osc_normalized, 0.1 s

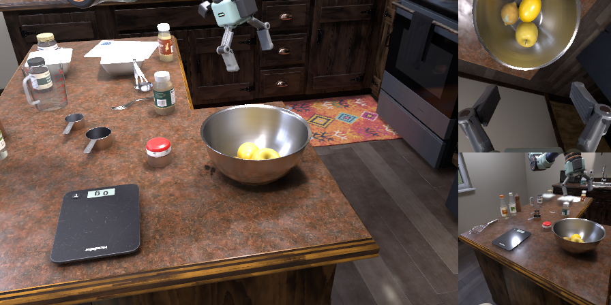R 527 -320 1214, 30 -17 -94, 80 57 16, 96. Camera 333 -1129 1526, 15 82 -55, 98 -18 -1

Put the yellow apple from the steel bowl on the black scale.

[0.001, 0.001, -0.073, 0.000, 0.000, 0.000, -1.00]
